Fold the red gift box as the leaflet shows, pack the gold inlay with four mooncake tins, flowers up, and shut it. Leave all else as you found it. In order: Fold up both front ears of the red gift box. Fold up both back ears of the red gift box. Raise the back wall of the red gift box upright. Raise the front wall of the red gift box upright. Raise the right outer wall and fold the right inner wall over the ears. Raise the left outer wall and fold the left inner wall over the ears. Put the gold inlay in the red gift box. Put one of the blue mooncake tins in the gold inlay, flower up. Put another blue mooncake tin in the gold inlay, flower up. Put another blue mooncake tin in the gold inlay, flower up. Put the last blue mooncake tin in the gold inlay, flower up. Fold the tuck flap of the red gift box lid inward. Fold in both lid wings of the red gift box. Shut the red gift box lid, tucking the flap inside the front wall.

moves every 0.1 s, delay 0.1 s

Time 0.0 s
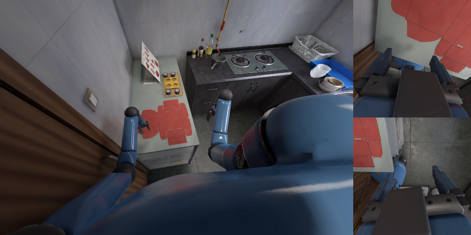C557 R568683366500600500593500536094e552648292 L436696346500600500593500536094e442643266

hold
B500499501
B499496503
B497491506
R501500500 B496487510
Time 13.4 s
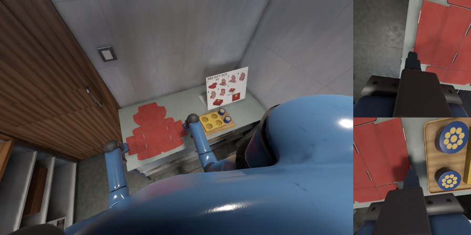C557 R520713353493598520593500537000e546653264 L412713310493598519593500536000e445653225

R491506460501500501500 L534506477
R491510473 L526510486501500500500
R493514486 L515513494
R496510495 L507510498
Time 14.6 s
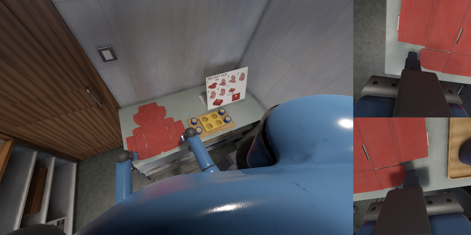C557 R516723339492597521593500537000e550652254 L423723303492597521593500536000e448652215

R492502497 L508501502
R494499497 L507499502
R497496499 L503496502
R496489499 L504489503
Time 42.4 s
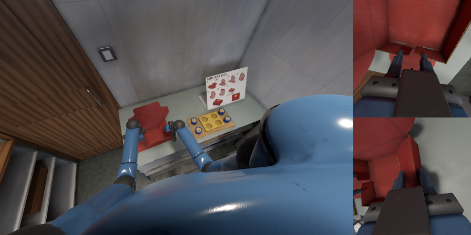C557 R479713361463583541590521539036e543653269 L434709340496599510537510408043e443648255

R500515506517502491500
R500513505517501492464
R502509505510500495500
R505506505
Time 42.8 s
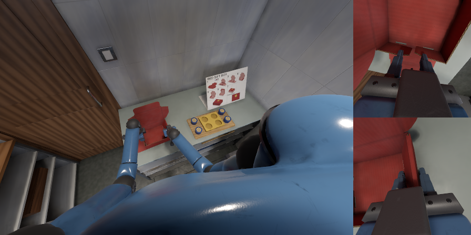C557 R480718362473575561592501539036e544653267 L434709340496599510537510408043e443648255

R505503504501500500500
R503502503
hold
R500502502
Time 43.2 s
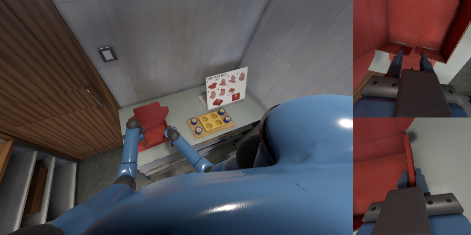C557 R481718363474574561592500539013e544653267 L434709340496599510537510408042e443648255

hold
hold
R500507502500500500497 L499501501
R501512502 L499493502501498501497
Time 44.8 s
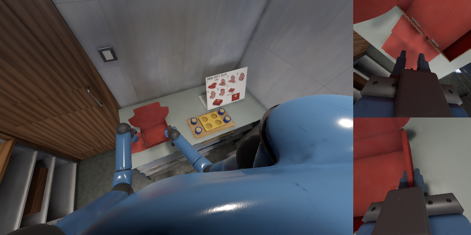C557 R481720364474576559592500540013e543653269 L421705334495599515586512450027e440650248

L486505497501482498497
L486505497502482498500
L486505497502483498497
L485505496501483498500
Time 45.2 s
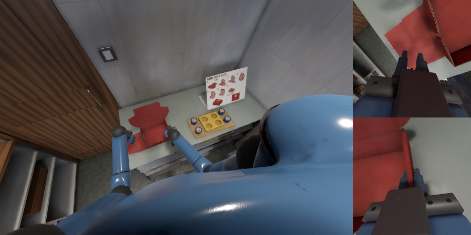C557 R481720363474576559592500540013e543653269 L415707331495598517596510476021e440651245

L485505496501482497497
L485505496502482497500
L486505497502482498497
L486505497501482498500
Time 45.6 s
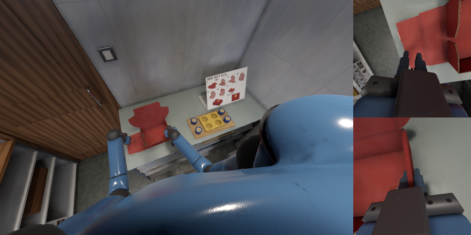C557 R481720363474576559592500540013e543653269 L409708327494598519600506503015e439651242

L486504497501482498497
L486505497501482497500
L487510497501484498497
L488516498501486498500
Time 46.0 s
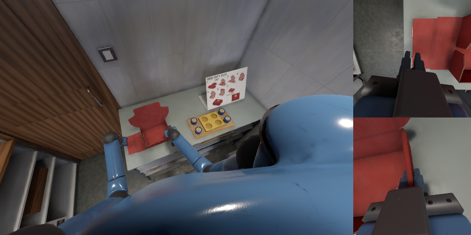C557 R481720363474576559592500540013e543653269 L403709324492598519595502530008e439651241

L493522500501492499497
L497524502
L499517502499500500500
hold
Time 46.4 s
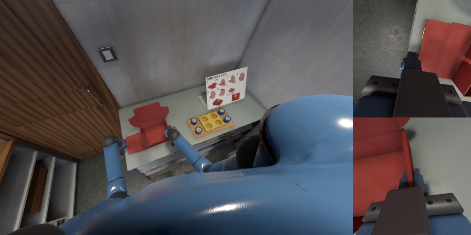C557 R481720363474576559592500540013e543653269 L400718323491598520592500539000e439651241

hold
hold
L500502504
L500503505
L499503506
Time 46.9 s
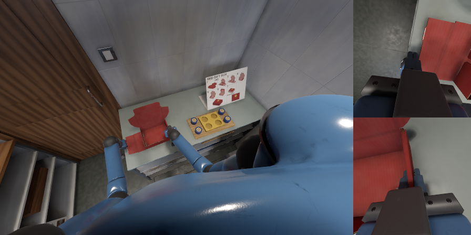C557 R481720363474576559592500540013e543653269 L400718323491598519592500539000e439651241

L499503506
L499502505
hold
hold
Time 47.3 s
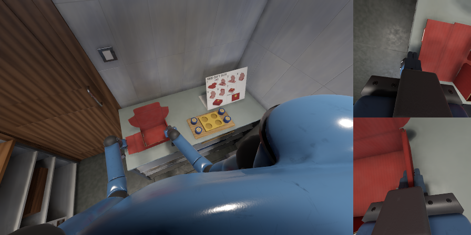C557 R481720363474576559592500540013e543653269 L400719324491598519592500539000e438651241

L498509507
L497515509
L502513509
L508507508500500499500
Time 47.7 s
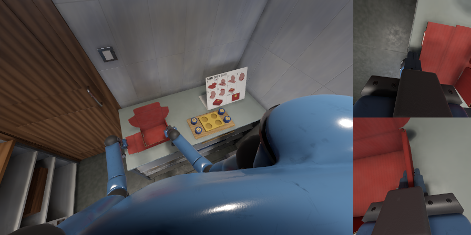C557 R481720363474576559592500540013e543653269 L400722326491598519592500539000e438651244

L509500507503500493500
L507495506505500486500
L510492507506500483500
L513491509507500482536
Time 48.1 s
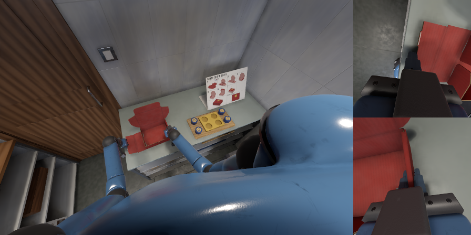C557 R482720364475576559592500540014e543653269 L404720327507596526590483539000e437651244

L515492509507501482500
L516494510507501482500
L518497510507500482500
L516496511507500482500
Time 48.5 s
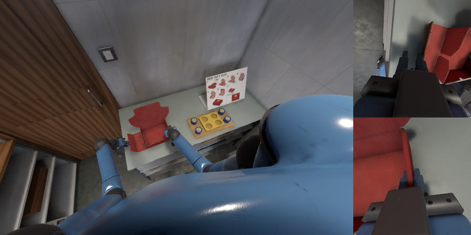C557 R481720363474576559592500540014e543653269 L409715330531588537583456535035e434651243

L518496512508500483500
L521496513508499483500
L523497514508499483500
L523497514508499484500
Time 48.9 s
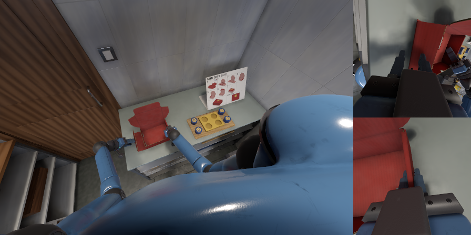C557 R482720364474576559592500540013e543653269 L418713334551572547568432529036e433650244

L521497513507498487500
L519496513505498492500
L518495512503498498500
L517495512501497503500
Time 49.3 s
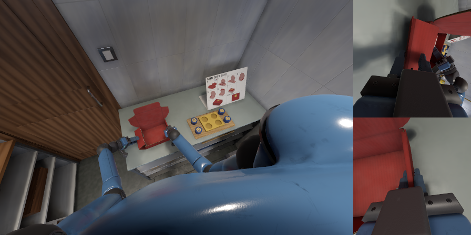C557 R481720364474576559592500540013e543653269 L427710338558560555558422524036e435651243

L516497512498496509500
L515500512496497515500
L513501511496497517500
L510503510496497518500
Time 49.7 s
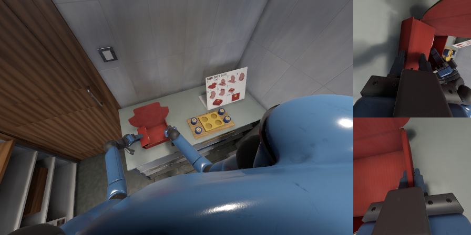C557 R481720364474576559592500540013e543653270 L433708341543572555570435530037e440652238

L507506509496497518500
L504508508497497518500
L501510508498497519500
L499511507498497519500
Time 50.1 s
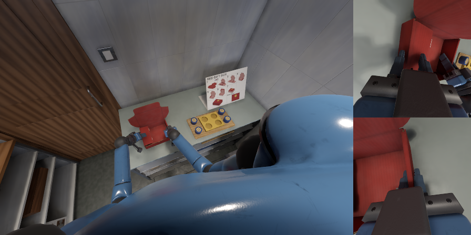C557 R481720364474576559592500540013e543653270 L436709343518582553584458535037e443652235

L497512506500497519500
L496514506502497519500
L496516505503497519500
L496516505503498519500
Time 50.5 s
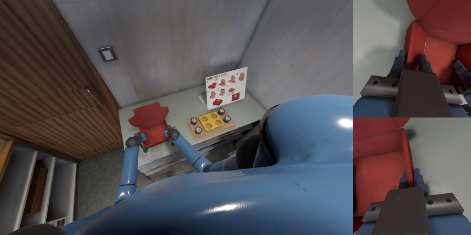C557 R481720363474576559592500540013e543653269 L435713344492582556591482539036e445653233

L496516505504499518500
L496515505506499516464
L494511503504499510500
L492507501
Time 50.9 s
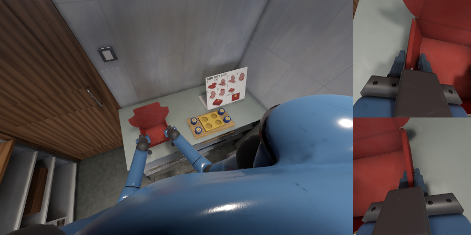C557 R481720363474576559592500540013e543653269 L434718344474574562592499539036e445653232

L493505502499500501500
L495503503
L493503502
hold
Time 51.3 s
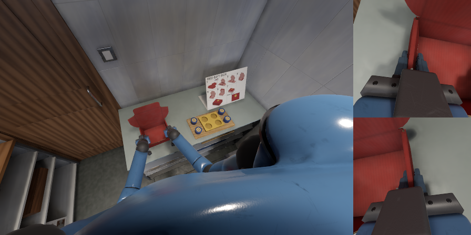C557 R481720363474576559592500540013e542653269 L433718344475574563592498538017e445653231

hold
hold
hold
R503520504504501501500
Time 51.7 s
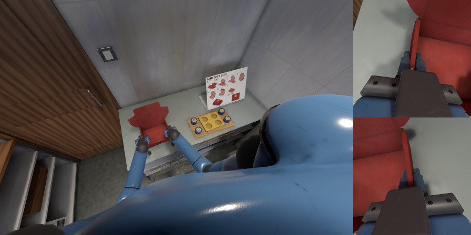C557 R481720363474576559592500540013e542653269 L433718344474574562592499539015e445653232

hold
hold
L496504503500500499500
L495504502500500497500
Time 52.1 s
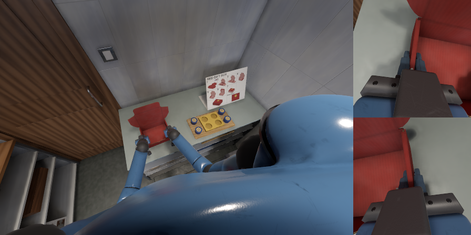C557 R481720363474576559592500540013e542653270 L433718344475574563592497539015e445653231

hold
L496504503500500499500
hold
hold
L496509503499500501506
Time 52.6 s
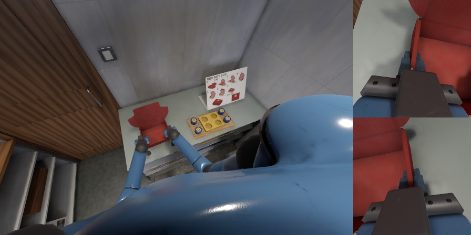C557 R481720363474576559592500540013e542653269 L432718344475574563592497540013e445653231

L497514503498500503500
L496521503
L495526502498500501506
L495526501
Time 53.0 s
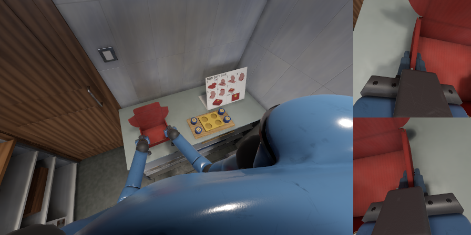C557 R481721365474576559592500540013e541653271 L432719345474574562592499539015e445653234

L494525502499500501506
hold
hold
hold
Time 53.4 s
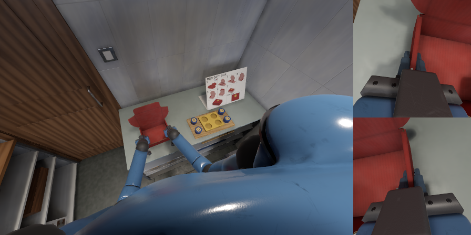C557 R480721365474576559592500540013e541653271 L432720345475576560592499539014e445653235

L494522503502500502510
L494522503502500502504
hold
hold
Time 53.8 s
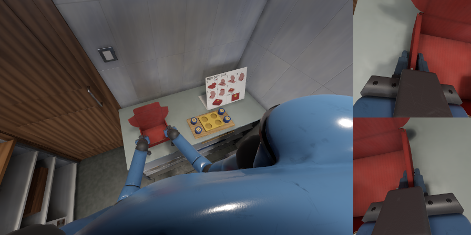C557 R481720365474576559592500540013e542653271 L433720345476577560592499538024e445653235

hold
hold
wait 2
L491516503503498504482
L491511502
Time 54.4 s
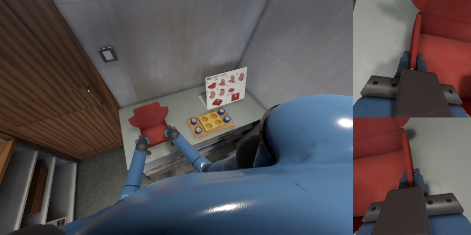C557 R481720364474576559592500540013e542653271 L432720345476577559592499538016e445653235

L492508503
L492504503
L492503503
L492503503
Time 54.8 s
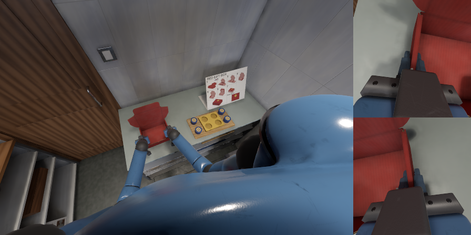C557 R481720363474576559592500540013e542653269 L432720343475577558592500539013e445652233

L492502503
L491502502
hold
L491501503505500502500
hold
L491502503
L491503503504500502506
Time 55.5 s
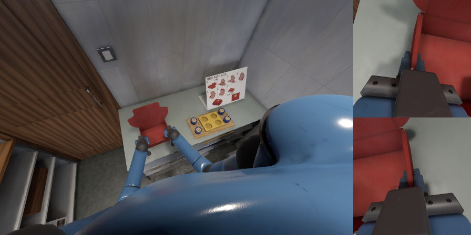C557 R480720363474576559592500540013e542653269 L432720343474577559592500540013e445653233

L491506503
L491509502
L490513502
L490517502504500502506
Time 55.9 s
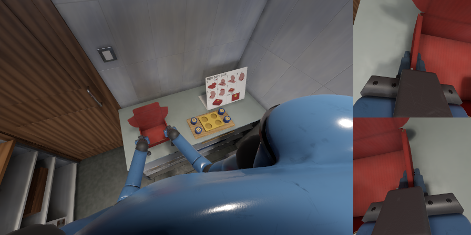C557 R480721364474577559592500540013e541653270 L431720344474576559592500540014e444653234

L490519502
L490520501
hold
L490520501
